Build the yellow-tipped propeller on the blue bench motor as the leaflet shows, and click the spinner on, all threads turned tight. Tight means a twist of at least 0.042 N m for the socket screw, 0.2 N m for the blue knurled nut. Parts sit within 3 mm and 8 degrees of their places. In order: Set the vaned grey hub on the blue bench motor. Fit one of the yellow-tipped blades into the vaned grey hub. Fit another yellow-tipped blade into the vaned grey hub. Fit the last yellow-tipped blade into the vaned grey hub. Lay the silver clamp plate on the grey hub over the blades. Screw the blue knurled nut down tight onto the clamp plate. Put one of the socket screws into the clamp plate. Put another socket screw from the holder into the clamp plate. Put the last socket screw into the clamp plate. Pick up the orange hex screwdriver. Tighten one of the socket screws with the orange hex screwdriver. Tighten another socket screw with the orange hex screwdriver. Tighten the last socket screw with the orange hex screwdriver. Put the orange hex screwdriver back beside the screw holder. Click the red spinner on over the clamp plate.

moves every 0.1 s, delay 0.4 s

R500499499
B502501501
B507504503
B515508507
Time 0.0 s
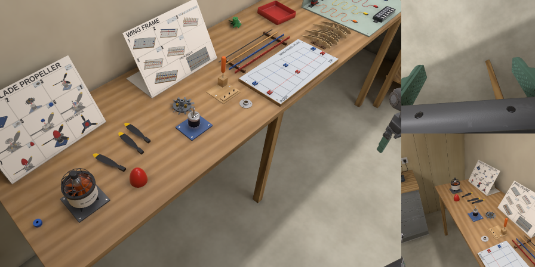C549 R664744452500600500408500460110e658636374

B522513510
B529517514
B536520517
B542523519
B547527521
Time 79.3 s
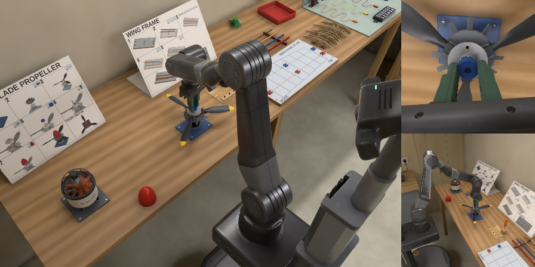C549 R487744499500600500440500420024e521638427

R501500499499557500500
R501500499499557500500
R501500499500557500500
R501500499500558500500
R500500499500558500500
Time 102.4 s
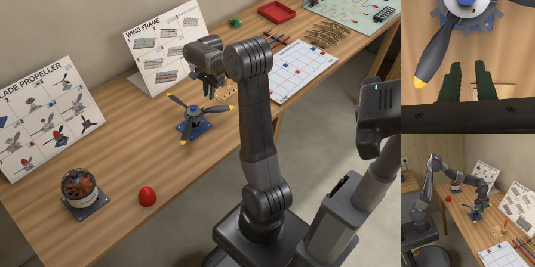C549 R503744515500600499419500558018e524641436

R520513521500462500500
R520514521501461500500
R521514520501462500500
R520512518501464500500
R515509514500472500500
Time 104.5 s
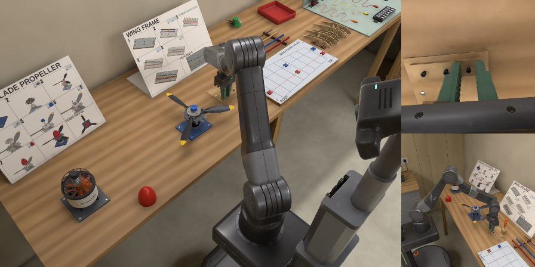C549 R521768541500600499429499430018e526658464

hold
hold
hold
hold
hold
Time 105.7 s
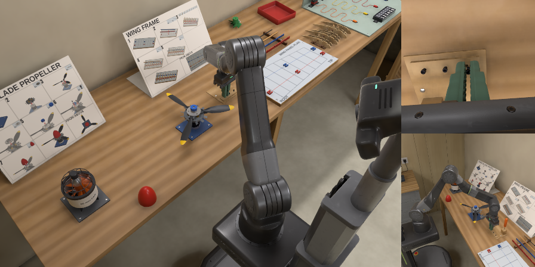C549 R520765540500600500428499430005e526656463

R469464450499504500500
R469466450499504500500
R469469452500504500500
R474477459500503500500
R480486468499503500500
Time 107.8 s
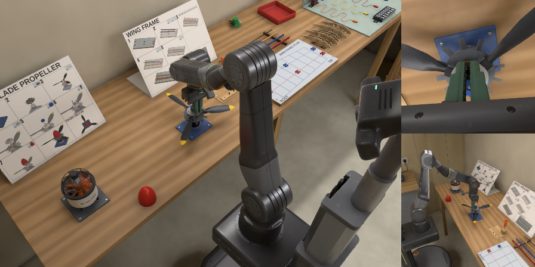C549 R491745494500600500420500440005e524636423

hold
hold
hold
R500500499
hold
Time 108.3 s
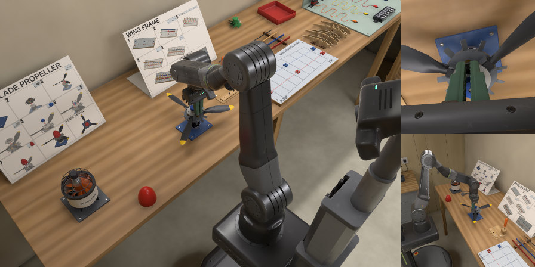C549 R491746494500600500420500440005e524636424

hold
R500502499
R500504499
R501505500
R501505499
R500499499
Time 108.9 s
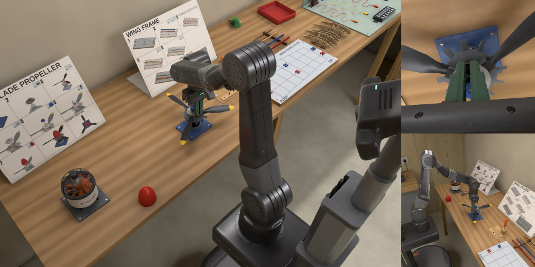C549 R491746494500600500420500440005e523637424

hold
hold
hold
hold
hold
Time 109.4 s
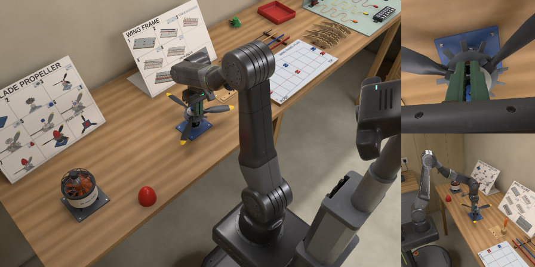C549 R491748494500600500420500440005e523637425

R500499499500500500513
hold
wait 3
R501500499
hold
hold
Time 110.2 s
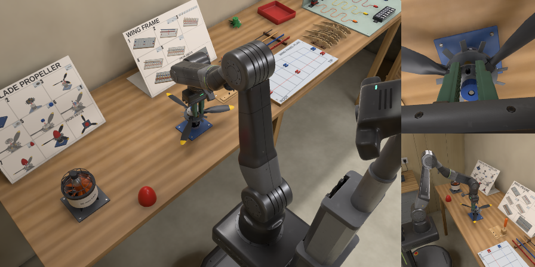C549 R491748494500600500420500440018e523637425

hold
R500489499
R501480500
R502476501
R504479504
R512488514500499500500
R520497525500498500500
R524506531500497500500
R525512533500497500500
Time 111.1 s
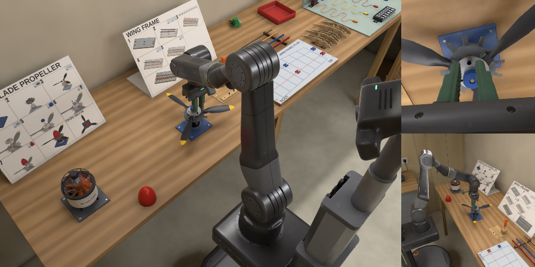C549 R492740494500600500420500440018e525636422

R529520539500497500500
R534525545501497500500
R537527549501496500500
R537526548501496500500
R537526548501496500500
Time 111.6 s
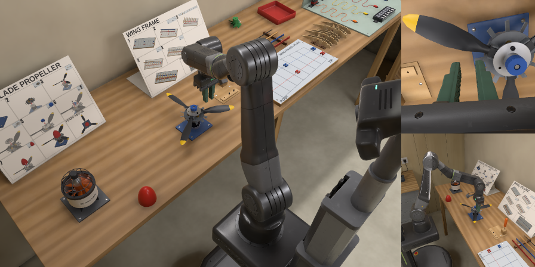C549 R503742509500600499423500436018e526638430

R535524545501497500500
R527519534501497500500
R517512522
R508504510
hold
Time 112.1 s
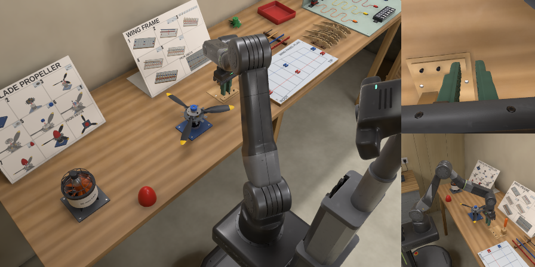C549 R522756536499600500427499431018e527649454

hold
hold
hold
hold
R497504501
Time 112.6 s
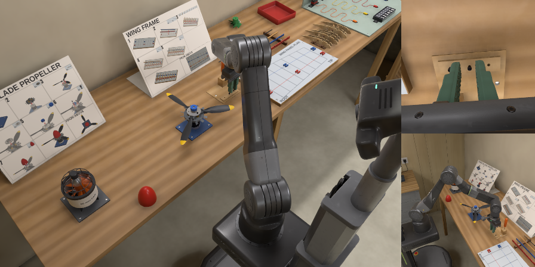C549 R529761544499600500429500430018e530656464

R495509503
R495512503
R496512502
R497510501
R499508500
R500504499
hold
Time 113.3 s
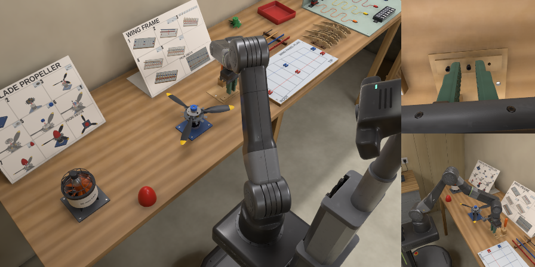C549 R527765546499600500429500430018e529658466

hold
R500499498500500500482
hold
hold
hold
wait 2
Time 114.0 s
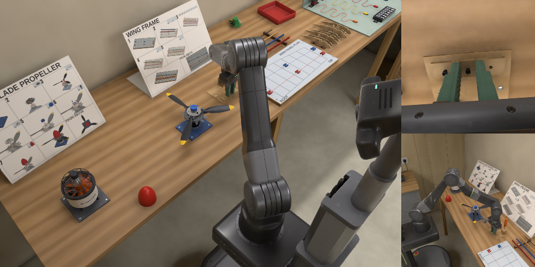C549 R526768546499600500429500430018e528660468

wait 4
R500492499
R499484499
R498475497500502500500
R496471494500505500500
R488474487500514500500
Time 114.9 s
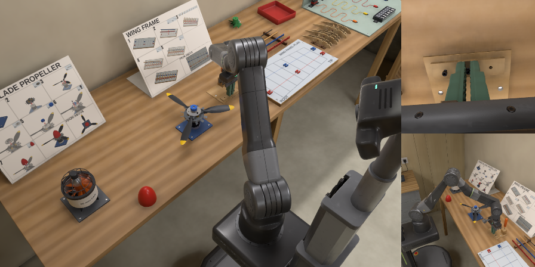C549 R526768546499600500429500430005e528660467

R480480478500524500500
R474483470500531499500
R470482466500536500500
R469482465499538500500
R469481465499538500500
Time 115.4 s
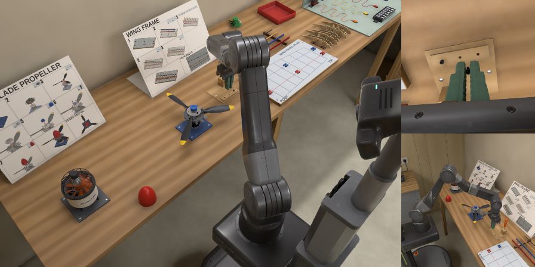C549 R523756542499600500419500441005e528655461

R469481466500539500500
R469481465500539501500
R469482465500539501500
R469482465499538500500
R470483467499536500500
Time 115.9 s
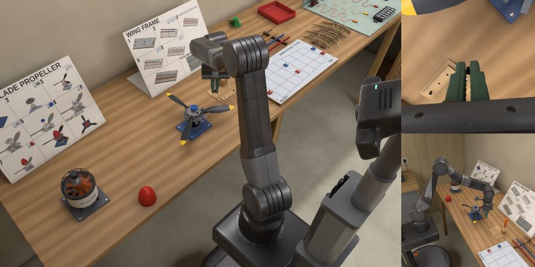C549 R507747525501600500400501504005e524646446

R472485469500534500500
R475490471500532501500
R477497474500529501500
R484503481500522500500
R490507488500514500500
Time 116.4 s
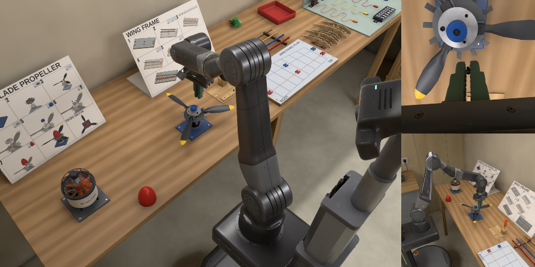C549 R490737507501600500426500567005e522639431

R496513494
R499516498
R501511499
R501504499
hold
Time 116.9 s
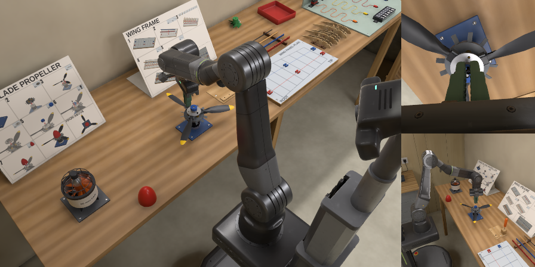C549 R481738497500600500458500591005e521637424

hold
R501504501
R501508502500501500500
R501508501
R500506500
R500504499
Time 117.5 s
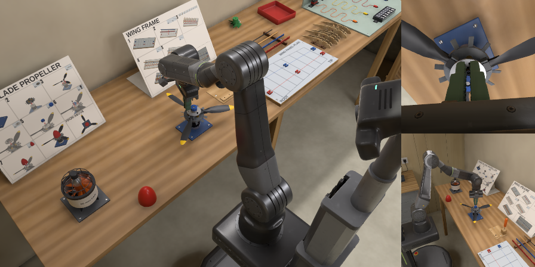C549 R481742497500600500458500591005e519638426

R500502498
R501501498
R501500499
hold
hold
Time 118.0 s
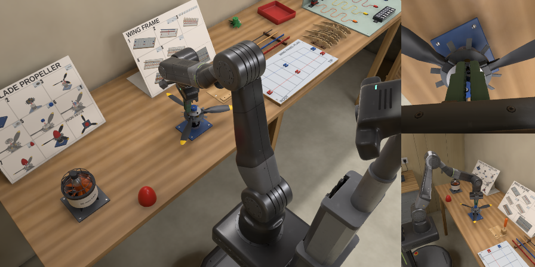C549 R481746497500600500459500591005e518639428

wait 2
R501500499
R501502499
R501504499
R500505499
R500505500
R501499499
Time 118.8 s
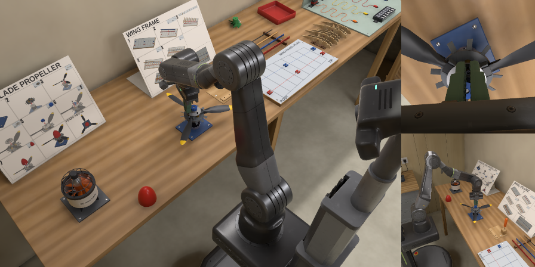C549 R481747497500600500459500591005e518639428

hold
hold
hold
hold
hold
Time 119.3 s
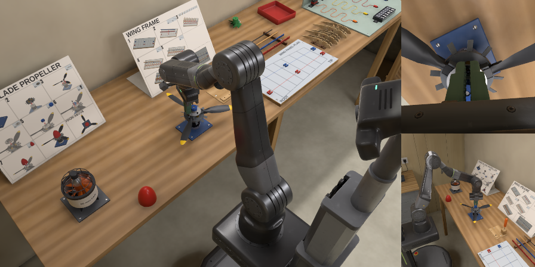C549 R481748497500600500459500591005e518639428

R500499499500500500513
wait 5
R501491500
R501482500500499500500
R502477500500498500500
R505478503500496500500
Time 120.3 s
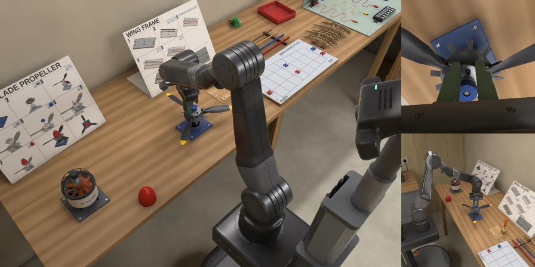C549 R481748497500600500459500591018e518639428

R512486511500488500500
R520495519500479500500
R528503527500471500500
R533507532500466500500
R535511535500463500500
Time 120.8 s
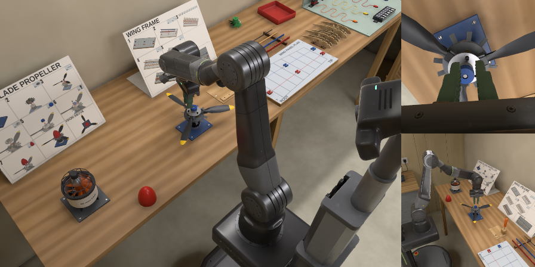C549 R483739498500600500454500589018e520638425

R536516535500462500500
R536518534501462500500
R535518534501463500500
R535518534500463500500
R536519534500462500500
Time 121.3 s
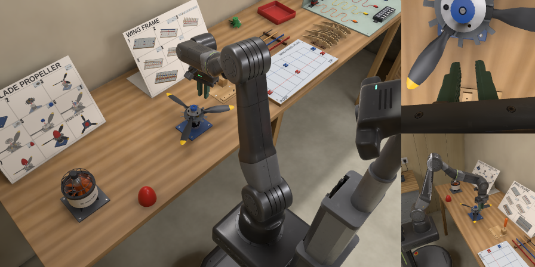C549 R498742515500600499413500549018e522640435

R536519534501462500500
R535518534501462500500
R533517532501464500500
R530515529501468500500
R522511521501476500500
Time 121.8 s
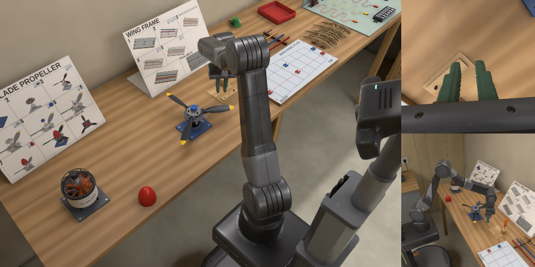C549 R517753534500600499402499481018e526648452

R514507513501484500500
R506502505
R502500500500498499500
hold
R499499499
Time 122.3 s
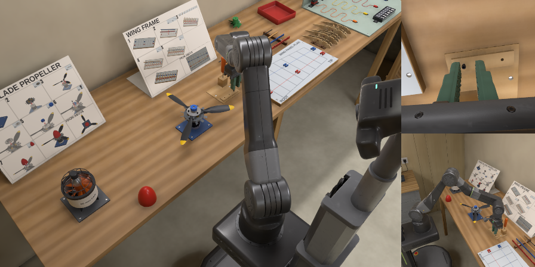C549 R532761549499600499427499432018e531658467

R499500499
R497506501
R495513502
R496515502
R498513500501501500500
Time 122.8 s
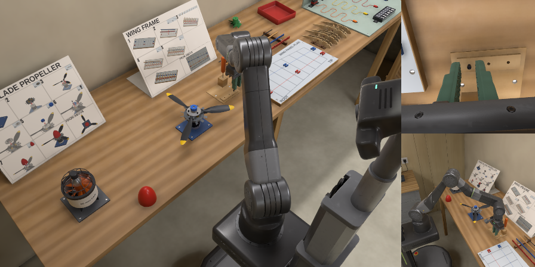C549 R533761550500600499429500429018e532660468

hold
R500501499
hold
R500499499500500500482
hold
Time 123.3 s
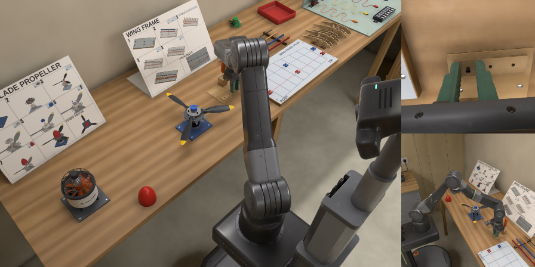C549 R532768551500600500429500430018e530663471

hold
hold
hold
hold
hold
hold
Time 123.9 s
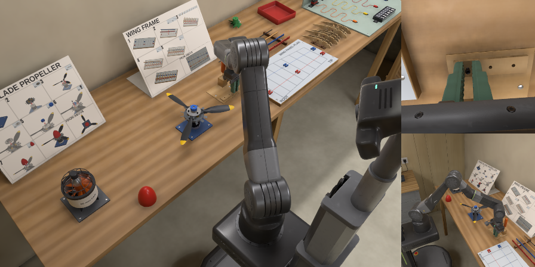C549 R532768551500600500429500430006e530663471

R500492499
R500484498
R499469497500498500500
R496460494500495500500
R491461489500488500500
R485469483500481500500
R478479476500473500500
R473486470500467500500
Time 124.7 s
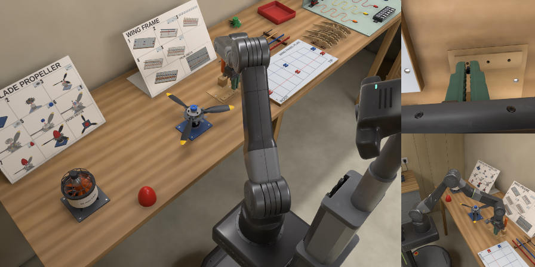C549 R531761551500600500429500429005e531660468

R471489467500463500500
R471489467500462500500
R471489467500462500500
R470489467500462500500
R470489466500462500500
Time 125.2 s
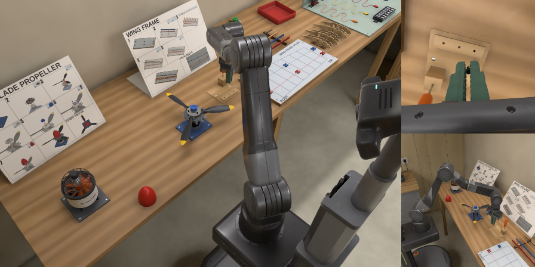C549 R522747541500600500463500407005e528651456

R471489466500462500500
R471489467499462500500
R471489468499462500500
R472490469500464501500
R476491471500468501500
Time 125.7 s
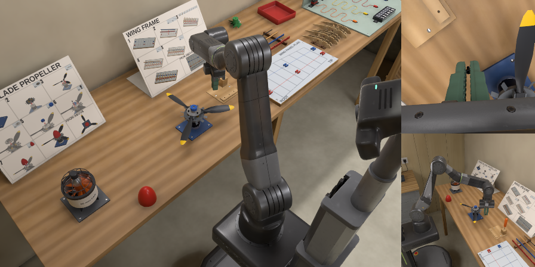C549 R506741524500600501533501405005e525643442

R483497479500477500500
R490504488500487500500
R496513495
R499517499500498501500
R500512500
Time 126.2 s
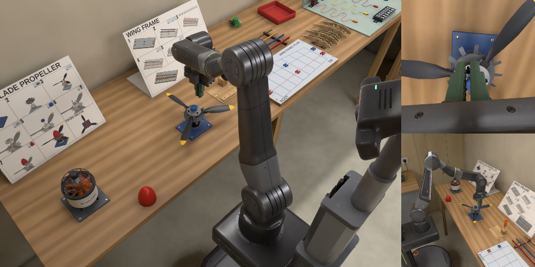C549 R492736507500600501584500446005e523638429

R501503499500500500500
hold
hold
R501504499
R501508499
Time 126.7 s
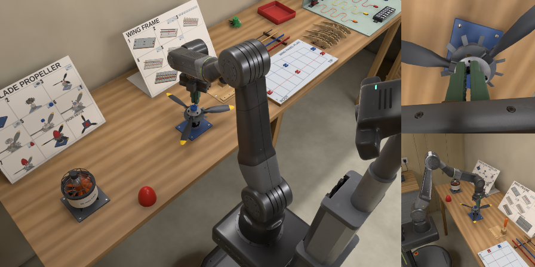C549 R489742504499600500591501458005e521639430

R501508499
R501506499
R501504499
R501503499
hold
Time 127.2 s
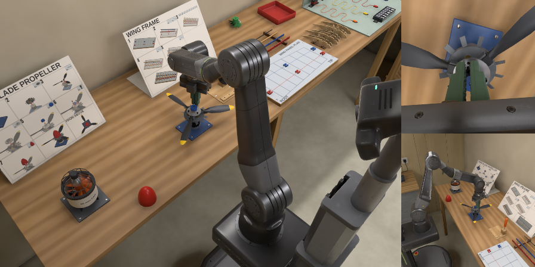C549 R489744504500600500590500457005e521639430

hold
hold
R500500499
R500503499
R500505499
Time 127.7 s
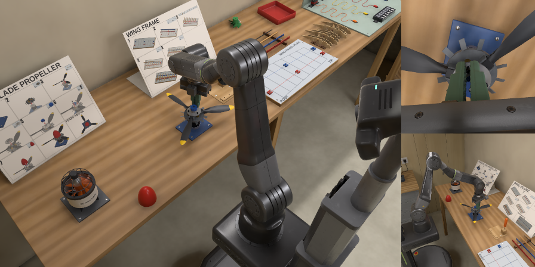C549 R489746504500600500590500457005e520640431

R500499499
hold
hold
R501500499
hold
hold
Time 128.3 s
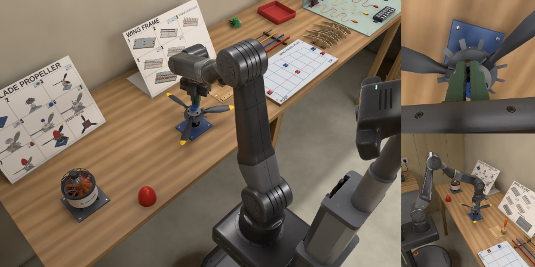C549 R489747504500600500590500457005e520640431

R501500500
hold
R500500500
R499500499
R499500498
R500499498
R501499497
hold
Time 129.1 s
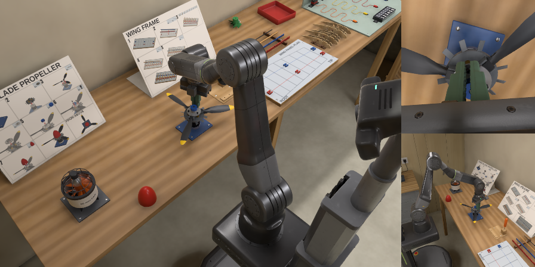C549 R489747505500600500590500457005e520640432

R502499498
hold
R502499499
hold
R502499500
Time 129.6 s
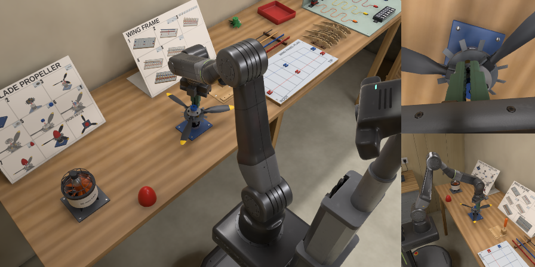C549 R489747504500600501590501457005e520640431

R501499500
hold
R500500498
hold
hold
hold
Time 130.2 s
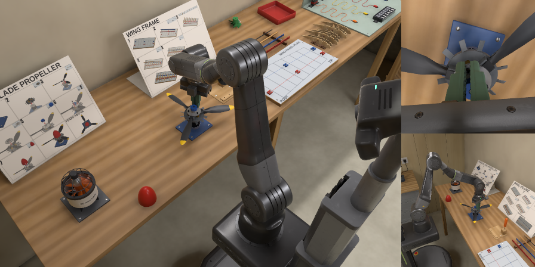C549 R489747505499600500590501457005e520640431

R501500499
R501502499
R501505499
R500499499
R501499499
hold
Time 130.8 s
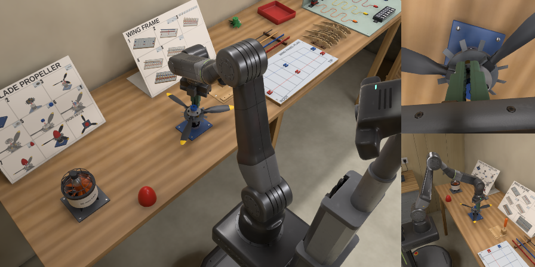C549 R489747504500600500590501457005e520640431

hold
hold
hold
R501499499500500500513
R501499498
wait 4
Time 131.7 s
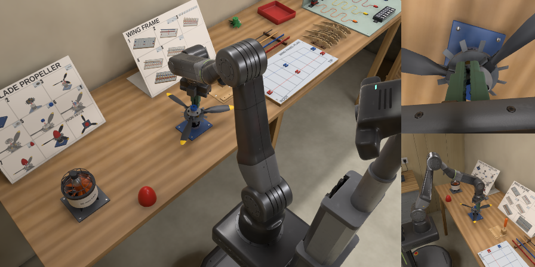C549 R489747505500600500590501457005e520640432

R500491499
R501482500500501500500
R502477501500502500500
R504478504500504500526
R509483514500511500500
R515489525500519500500
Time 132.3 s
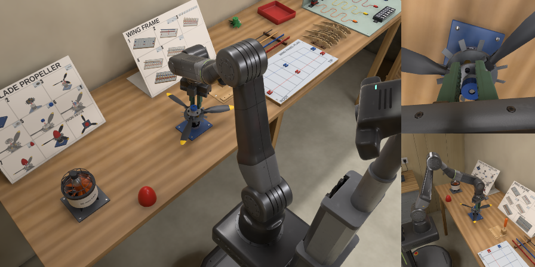C549 R489746504500600500590500457018e520640431

R522492537500527500500
R527491545500533499500
R530489548500536499500
R530489548500537500500
R530489548500537500500
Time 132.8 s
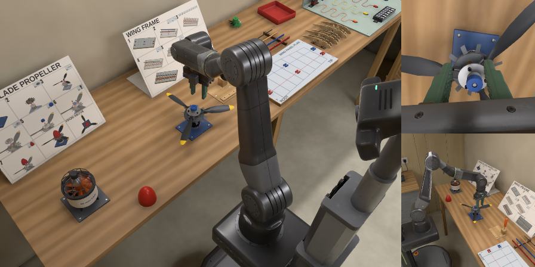C549 R493737511500600500582500443044e522639432

R529489548500537500500
R529490548501537500500
R529492547501536499500
R526495542500532499500
R521499535500527500500
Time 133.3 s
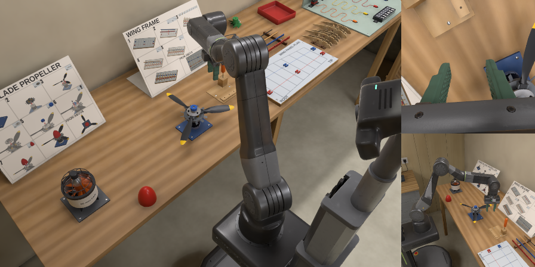C549 R508731536500600499530499405044e524647449

R514501522501518500500
R508501511501510500500
R503500503
hold
hold
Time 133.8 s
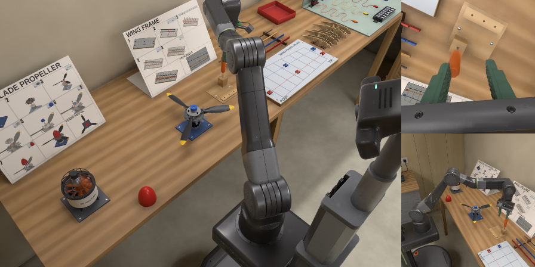C549 R522728560500600499469499405044e527661469

hold
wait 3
R499498498
hold
hold
hold
